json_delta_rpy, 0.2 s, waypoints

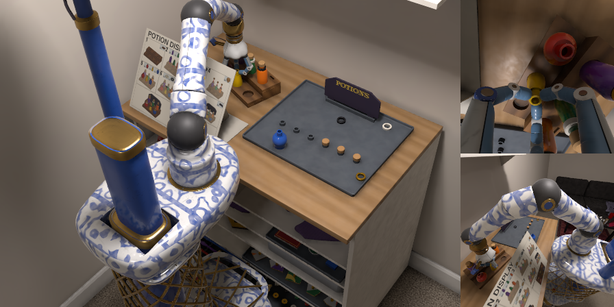R 564 257 73, 1 1 -100, 95 -30 1, 15, tips 0 -18 133, 12 6 133, -13 7 133. Base. Camera -722 -920 1409, 50 49 -71, 64 -76 -7

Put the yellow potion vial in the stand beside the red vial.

{"arm": {"position": {"x": 0.1, "y": 0.1, "z": 1.7}, "grip": 0.13, "thumb": {"thumb_x": 0.0, "thumb_y": -1.3, "thumb_z": -0.3}, "index": {"index_x": 2.0, "index_y": 1.0, "index_z": -1.0}, "middle": {"middle_x": -2.0, "middle_y": 1.0, "middle_z": -1.0}}, "base": {"forward": 0.1, "left": 0.1, "turn_left": 0.0}}
